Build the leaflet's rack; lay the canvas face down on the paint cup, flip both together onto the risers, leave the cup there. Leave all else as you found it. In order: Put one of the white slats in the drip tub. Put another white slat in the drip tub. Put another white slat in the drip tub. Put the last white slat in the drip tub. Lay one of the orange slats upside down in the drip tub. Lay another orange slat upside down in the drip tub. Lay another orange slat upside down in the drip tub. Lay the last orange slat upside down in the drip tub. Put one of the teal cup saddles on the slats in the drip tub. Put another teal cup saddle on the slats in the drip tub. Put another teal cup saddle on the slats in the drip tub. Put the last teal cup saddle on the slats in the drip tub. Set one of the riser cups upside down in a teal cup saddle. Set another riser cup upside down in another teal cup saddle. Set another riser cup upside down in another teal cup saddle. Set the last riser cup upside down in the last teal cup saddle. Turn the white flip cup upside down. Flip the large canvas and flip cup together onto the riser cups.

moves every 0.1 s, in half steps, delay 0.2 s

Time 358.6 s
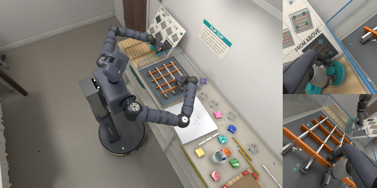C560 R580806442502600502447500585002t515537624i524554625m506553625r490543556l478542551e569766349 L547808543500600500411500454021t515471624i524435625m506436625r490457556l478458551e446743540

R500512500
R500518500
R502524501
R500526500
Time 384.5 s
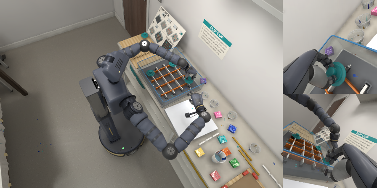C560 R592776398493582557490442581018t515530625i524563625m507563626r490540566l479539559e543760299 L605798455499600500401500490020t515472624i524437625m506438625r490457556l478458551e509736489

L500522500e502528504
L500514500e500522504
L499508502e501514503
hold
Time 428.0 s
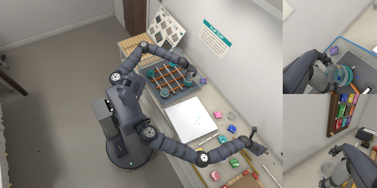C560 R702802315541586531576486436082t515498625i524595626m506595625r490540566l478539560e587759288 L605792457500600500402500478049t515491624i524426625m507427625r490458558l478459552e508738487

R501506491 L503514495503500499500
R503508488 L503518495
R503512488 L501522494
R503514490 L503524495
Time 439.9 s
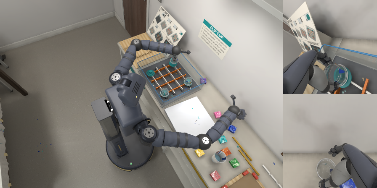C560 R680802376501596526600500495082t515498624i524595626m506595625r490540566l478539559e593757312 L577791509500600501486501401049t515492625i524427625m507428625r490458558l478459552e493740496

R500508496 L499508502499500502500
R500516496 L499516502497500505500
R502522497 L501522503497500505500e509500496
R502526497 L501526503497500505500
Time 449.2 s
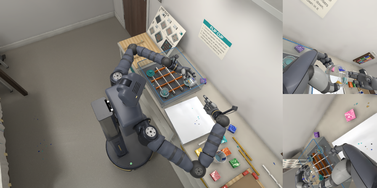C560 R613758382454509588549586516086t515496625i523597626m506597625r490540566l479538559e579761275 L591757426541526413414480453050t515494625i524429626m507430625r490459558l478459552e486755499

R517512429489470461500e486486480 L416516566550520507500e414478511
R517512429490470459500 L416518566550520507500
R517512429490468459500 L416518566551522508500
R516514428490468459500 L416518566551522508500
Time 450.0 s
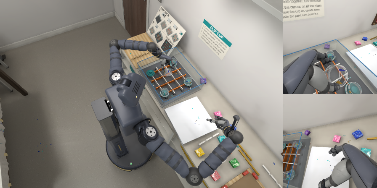C560 R621766349440556557580548537086t515496625i523597626m506597625r490540566l479539559e572758265 L553767457514584447404500474050t515494625i524429626m507430625r490459558l478459552e451747503

R513514428490470459500 L418520563549518508500
R513514428490470459500 L423524559547518507500
R513514428490470459500 L431532552541516506500
R512516426490472462500 L452546537529512506500
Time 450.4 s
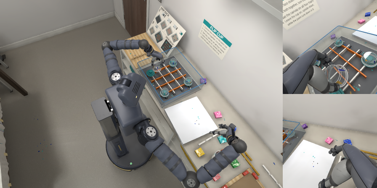C560 R624770332450577539581526552086t515496625i523597626m506597625r490540566l479539559e567756260 L534772473504598481401502488050t515494625i524429626m507430625r490459558l478459552e435748500

R512518421491474464500 L472558523519508504500
R516522416491476469500 L488564512
R517526414493480473500 L496562502
R515530420495484478500 L501546498
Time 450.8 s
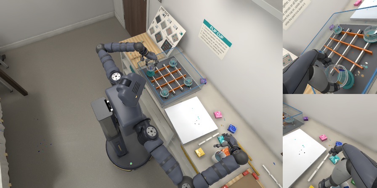C560 R628774314467591524573509567086t515496625i523597626m506597625r490540566l479539559e560754254 L525783481501600500400501496050t515494625i524429626m507430625r490459558l478459552e424751495

R511536432496486484500 L501528498
R508542456497492489500 L500514500
R504542477497496493500
R501534494
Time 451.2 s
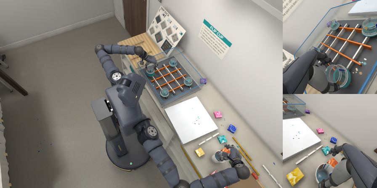C560 R631781298479596518566500575086t515496625i523597626m506597625r490540566l479539559e553751249 L525792481500600500400500496050t515494625i524429626m507430625r490459558l478459552e422751494

R500522500
R500510500
hold
hold
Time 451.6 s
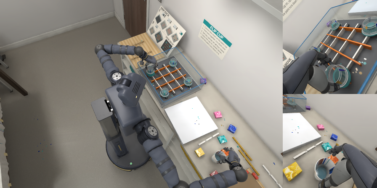C560 R631788296481597517565500576086t515496625i523597626m506597625r490540566l479539559e552750248 L525792481500600500400500496050t515494625i524429626m507430625r490459558l478459552e422751494

hold
R499504502 L502502501502500501500
R502510501 L503508502
R502518501 L504514500502500504500
R502526501502500501500 L504518500503500507500
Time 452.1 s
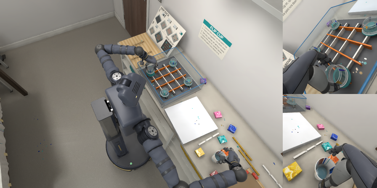C560 R631789296481597516565500576086t515496625i523597626m506597625r490540566l479539559e552750248 L525792481500600501400500496050t515494625i524429626m507430625r490459558l478459552e422751494

R502528501 L506522501504500505500
R502526501t500503500i500498500m500496500 L503524502502500504500
R500520500t500504500i500497500m500495500 L502522501
R500512500m500495500 L500516500
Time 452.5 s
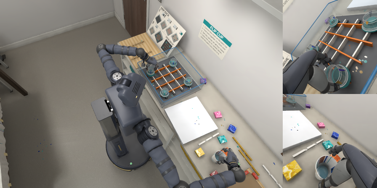C560 R632794296480596517565500576086t515496625i523597626m506597625r490540566l479539559e552750249 L526797481496600503400497496050t515494625i524429626m507430625r490459558l478459552e425751495

R500504500t500503499i500497499m500495500 L500510500
Rt500503500m500495500 L500506500
Rt500504500i500496500m500495500 L500504500
Rt500505500i501494500m500495500 Lt501493500m499504498r500499499
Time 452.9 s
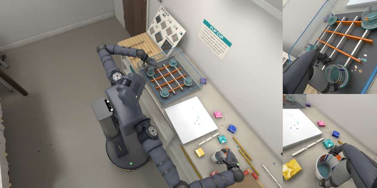C560 R632797296480596517565500576075t515501624i523593625m506590625r490540566l479539559e552751249 L526800481496600503400496496050t515494625i524429626m507430625r490459558l478459552e425751496

Rm500495500
Rt500504500i500495500m500495500
Rt500499500i500494500m501500500
Rm500501500
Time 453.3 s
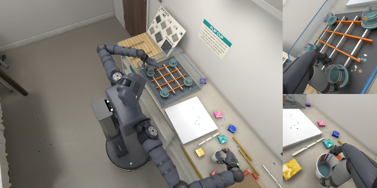C560 R632797296480596517565500576065t515505624i524587625m506585625r490540566l479539559e552751249 L526801481496600503400496496050t515494625i524429626m506430625r490458557l478459552e425751496

Rt500503500i500499500m500499500
Rt500510500i499500500m500496499r500501499l500500499
Rt500511500i499499500r500500497l501500497
Ri500496500m500496499
Ri500495500m500495500r500500497l501501497 Lt500495500m500502499
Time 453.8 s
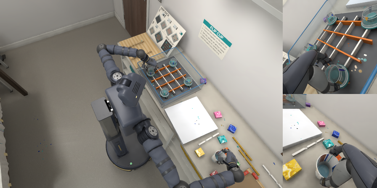C560 R632797296480596517565500576064t515505624i524585625m506584625r490540565l479539559e552751249 L526801481496600503400496496050t515494625i524429626m506430625r490458557l478459552e425751496

R500496500t501508500r500500497l500500498 L500498500t500498500i500501500m500501500
R500494500m500495500l500500498 Lt500501500i500499500m500499500
R500488500t501509500r500500497l500500498 L500498500t500502500i500498500m500498500
R500484500 L500496500t500503500i500496500m500497500
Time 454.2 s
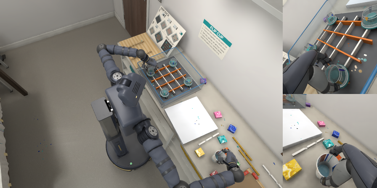C560 R632796296480596517565500576062t515507624i524584625m506584625r491540562l479540556e552751249 L526800481496600503400496496050t515495624i524429626m506430625r490458557l478459552e425751496

R500480500r499501497l500501498 Lt500504500i500495500m500496500
R498480499 L498496499t500508500i500483500m500482501r500501504l500500502
R498480499 L498494499t500504500l500501503
R500482500r500501499l500501499 L500490500t500499500
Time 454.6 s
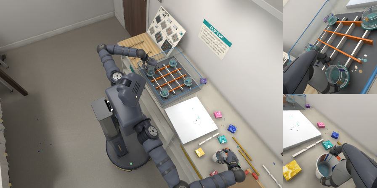C560 R632793296480596517565500576061t515507624i524584625m506583625r490540559l479540553e552750249 L526800481496600503400496496057t515498625i524425626m506427625r490458557l478459552e425751496

R500486500 L500482500t500495500r500502504l501502504
R500492500 L500478500t500495500
R500496500r500501499l500501499 L500482500r500501503l501501503
L500486500r500500502
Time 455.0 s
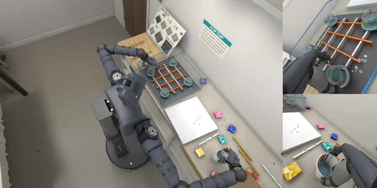C560 R632789296480596517565500576061t515507624i524584625m506583625r490541557l478541552e552750249 L526797481496600503400496496075t515500625i524410626m506410626r490459562l478460555e425751496

Ll500500502
Lr500499501
Lr500499501
hold
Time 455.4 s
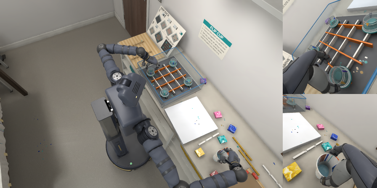C560 R632789296480596517565500576061t515507624i524584625m506583625r490542556l478542551e552750249 L526794481496600503400496496072t516497625i524410626m506410626r490461565l479461559e426751496

hold
hold
L499500502
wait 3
R500496500 L498498499
R500488500e502492501 L498490499e502492501
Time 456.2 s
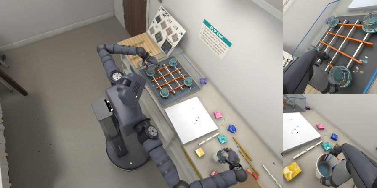C560 R632789296480596517565500576061t515507624i524584625m506583625r490542556l478542551e552750249 L526794481496600503400496496072t516497625i524410626m506410626r490460566l479461560e426751496

R500476500e502478501 L500476500e502478501
R500466500e500466500 L500466500e502466501
R500456500e502462501 L499456502e502462501
R498450499e502462501 L499450502e502460501
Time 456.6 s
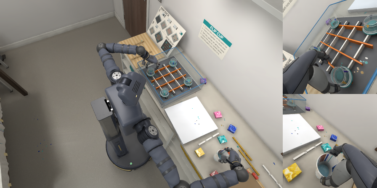C560 R632785296480596517565500576061t515507624i524584625m506583625r490542556l478542551e552748249 L526791481496600503400496496072t516497625i524410626m506410626r490460566l479461560e425749496

R498456499e502462501 L500456500e502462501
R500464500e500462500 L500466500e502464501
R499464502e502464501 L500464500e502462501
R499462502e502464501 L500464500e502462501
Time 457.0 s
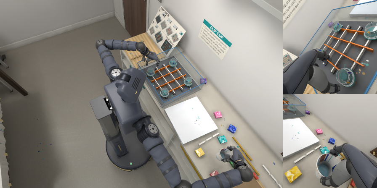C560 R632775296480596517565500576061t515507624i524584625m506583625r490542556l478542551e552740249 L526781481496600503400496496072t516497625i524410626m506410626r490460566l479461560e426740496

R500464500e502464501 L498466499e500464500
R500466500e502464501 L500464500e500464500
R500462500e502462501 L500462500e502464501
R500462500e500462500 L500464500e502462501
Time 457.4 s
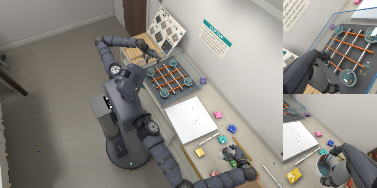C560 R632767296480596517565500576061t515507624i524584625m506583625r490542556l478542551e552732249 L526773481496600503400496496072t516497625i524410626m506410626r490460566l479461560e426732496

R498464499e500462500 L499462502e502462501
R500460500e500462500 L499462502e502462501
R500462500e502462501 L500462500e502462501
R500462500e502462501 L498462499e502462501
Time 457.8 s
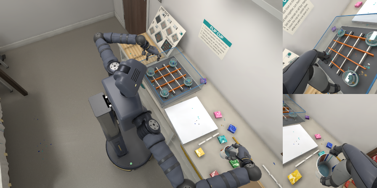C560 R632759296480596517565500576061t515507624i524584625m506583625r490542556l478542551e552723249 L526764481496600503400496496072t516497625i524410626m506410626r490460566l479461560e426724496

R500462500e500462500 L500462500e500462500
R500462500e500462500 L500464500e502462501
R500462500e500462500 L500466500e502462501
R500470500e500462500 L500470500e500462500
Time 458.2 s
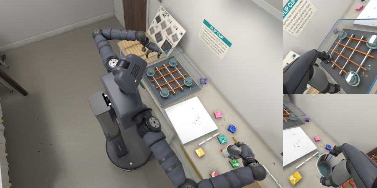C560 R632751296480596517565500576061t515507624i524584625m506583625r490542556l478542551e552715249 L526756481496600503400496496072t516497625i524410626m506410626r490460566l479461560e426715496

R499482502e498470499 L498482499e500472500
hold
hold
hold
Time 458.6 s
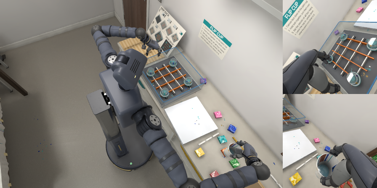C560 R632745296480596517565500576061t515507624i524584625m506583625r490542556l478542551e552707249 L526751481496600503400496496072t516497625i524410626m506410626r490460566l479461560e426708496

hold
hold
R498492503500498500500 L511494502505506496500
R497486510 L524490503511512493500
R494476517503496499500 L542482504520522486500
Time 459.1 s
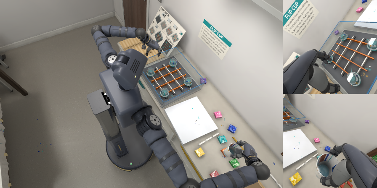C560 R632745296480596517565500576061t515507624i524584625m506583625r490542556l478542551e552707249 L526751481496600503400496496072t516497625i524410626m506410626r490460566l479461560e425708496

R492466525504492500500 L561474507528534477500
R489454538506490501500 L578466507534540471500
R487442546509488501500 L587460506538542467500
R484430553509486501500 L592458506542542465500
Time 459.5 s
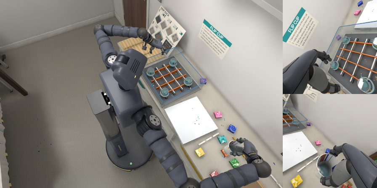C560 R631740300480596518562498578061t515507624i524584625m506583625r490542556l478542551e553707249 L535747483508598517401506513072t515497625i524410626m506410626r490460566l479461560e430707498

R482422561509486501500 L591458504543542463500
R480420565509484501500 L591458504544540461500
R480420565512484500500 L591460504544536459500
R480422568512484500500 L588464504545534457500e546502509
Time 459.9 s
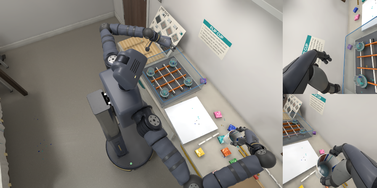C560 R627726312477595522554493584061t515507624i524584625m506583625r490542556l478542551e559710253 L557737485541583538415520548072t515497625i524410626m506410626r490460566l479461560e441708501

R480428572511484502500 L585468502545534457500
R476446583511484502500 L577476500546532455500
R474462594511484502500 L572482497544528454500
R472468600510486499500 L563488491544528454500
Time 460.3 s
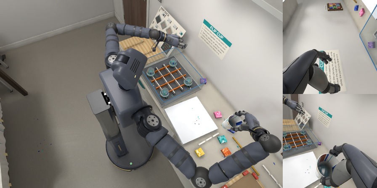C560 R623709327474593527543487589061t515507624i524584625m506583625r490542556l478542551e569712262 L578727486574550546439522576072t515497625i524410626m506410626r490460566l479461560e452708503

R471470599510486499500 L553494485544528454500
R470470596511486502500e536500549 L541500475545526452500
R472468597511484502500e535494554 L531502465545524452500
R472468597512484500500e536498561 L523502453545522452500
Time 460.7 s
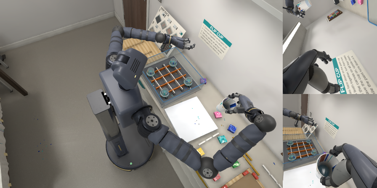C560 R616701349471591530533480592061t515507624i524584625m506583625r490542556l478542551e578713273 L593723483593506537463509592072t515497625i524410626m506410626r490460566l479461560e462717503

R472470597512486500500e536496568 L515502444544522450500
R472470597510486499500e532494571 L507502434543524449500
R473470598512486500500e528490570 L499496425541524448500
R472468597511486502500e525490575 L491492418539522447500
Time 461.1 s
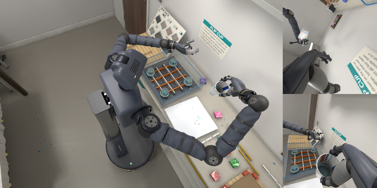C560 R610694370467588533522473594061t515507624i524584625m506583625r490542556l478542551e586712286 L599722472591462514479486597072t515497625i524410626m506410626r490460566l479461560e470731500

R471468599511486502500e522488581 L485488412537520446500
R469468605512484500500 L480484409534520443500
R469470605513482498500 L476480408532518442500
R473486580513480498500 L472482418527516447500
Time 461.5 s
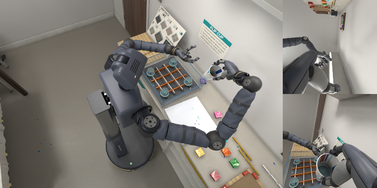C560 R603687393462585536511466593061t515507624i524584625m506583625r490542556l478542551e592710304 L596720453568429483485464592072t515497625i524410626m506410626r490460566l479461560e480739495

R479504550513480501500 L474480431521514454500
R483510532513482501500 L483484448514510469500e525500489
R487508525512486500500 L488490465510506480500
R490504517509490501500 L493496484
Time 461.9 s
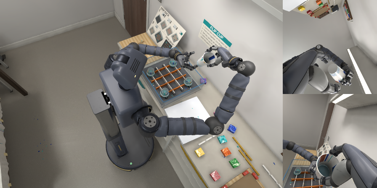C560 R597684411457582537497458591061t515507624i524584625m506583625r490542556l478542551e594709320 L589715435532414460479452585072t515497625i524410626m506410626r490460566l479461560e488744490

R492504514506492501500
L499500502500500500500
hold
hold
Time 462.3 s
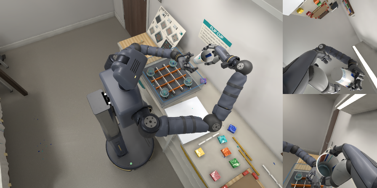C560 R595685415453579539489451587061t515507624i524584625m506583625r490542556l478542551e594712325 L588714430524414456477451584072t515497625i524410626m506410626r490460566l479461560e491744489

hold
hold
L499498502
hold
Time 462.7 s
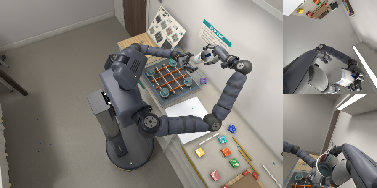C560 R595685415453579539489451587061t515507624i524584625m506583625r490542556l478542551e594712326 L588714430524414455477451584072t515497625i524410626m506410626r490460566l479461560e491744489

L499496502
hold
hold
hold
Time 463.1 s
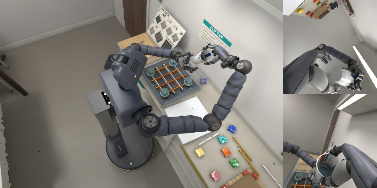C560 R595685416453579539489451587061t515507624i524584625m506583625r490542556l478542551e594712326 L588714430524414456477451584072t515497625i524410626m506410626r490460566l479461560e491744489

hold
hold
hold
hold
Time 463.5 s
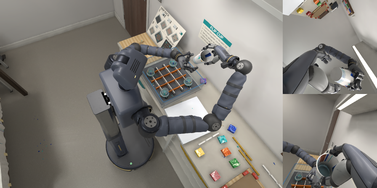C560 R595685416453579539489451587061t515507624i524584625m506583625r490542556l478542551e594712326 L588713430524414456477451584072t515497625i524410626m506410626r490460566l479461560e491744489

hold
hold
hold
L500496496
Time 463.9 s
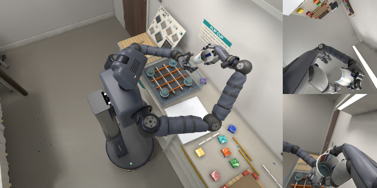C560 R595685416453579539489451587061t515507624i524584625m506583625r490542556l478542551e594712325 L588713430524414456477451584072t515497625i524410626m506410626r490460566l479461560e491744489

L502490492
L504482489499502497500
L505476484500502496500
L506474483
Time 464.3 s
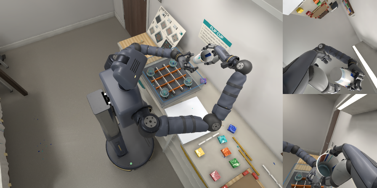C560 R595685416453579539489451587061t515507624i524584625m506583625r490542556l478542551e594712325 L588712429524414456477451584072t515497625i524410626m506410626r490460566l479461560e491743489

L508472484
L506474487498500499500
L504478489t500496500i500503500m501504500
L502484492i500504500m501505500
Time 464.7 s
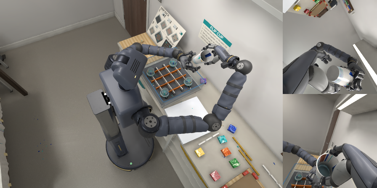C560 R595686416453579539489451587061t515507624i524584625m506583625r490542556l478542551e594712326 L589707426521413455477451584072t515497625i524410626m506410626r490460566l479461560e494742488

L501490494t500496500
Lt499496500i500504500m500505500
Lt499496500i500504500m500505500
Lt500496500i500504500m500506500
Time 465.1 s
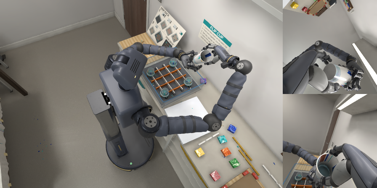C560 R595685416453579539489451587061t515507624i524584625m506583625r490542556l478542551e594712326 L590703424521413456477452584065t516494625i524413626m507415626r490460566l479461560e496741488

Lt500496500i500504500m500506500
Lt500496500i500505500m500506500
Lt500496500i500505500m500506500
Lt500496500i500505500m500506500
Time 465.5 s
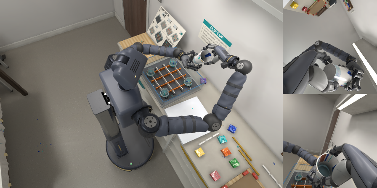C560 R595685416453579539489451587061t515507624i524584625m506583625r490542556l478542551e594712326 L590703424521413456477452584054t515489625i524418626m507421626r490460566l479461560e496741488

Lt500501500i500506500m500501500
Li500506500m500500499
Li500506500
Lt500495500i500501500m500504499
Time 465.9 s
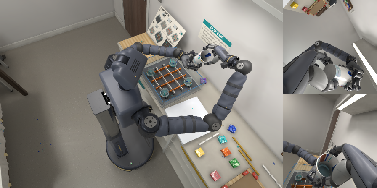C560 R595685416453579539489451587061t515507624i524584625m506583625r490542556l478542551e594712326 L590703424521413456477452584047t515487625i524425626m507426626r490460566l479461560e496741488

Lt500490499i499503499m500506499r500500498l500499498
Lt501489499i499504499r500500497l501500497
Li499506499m500506499l501500497
Lr500500497l501499497
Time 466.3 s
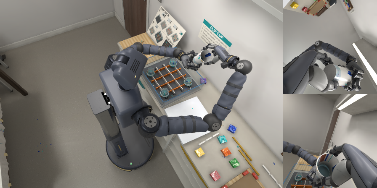C560 R595685416453579539489451587061t515507624i524584625m506583625r490542556l478542551e594712326 L590703424521413456477452584046t515487625i524426626m507426625r490460566l479461559e496741488

Lr500500497l501500498
Ll500500498
Lr500500497l500500498
L499500497
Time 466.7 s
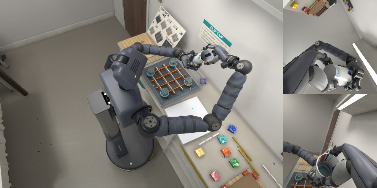C560 R595685416453579539489451587061t515508624i524584625m506583625r490542556l478542551e594712326 L590703424521413456477452584044t515486625i523427626m507427626r490460562l479460555e496741488

Rt499508500i500496500r500501500 Li500505499r500499497l500499498
hold
hold
Lt500490499r499499499l500499499
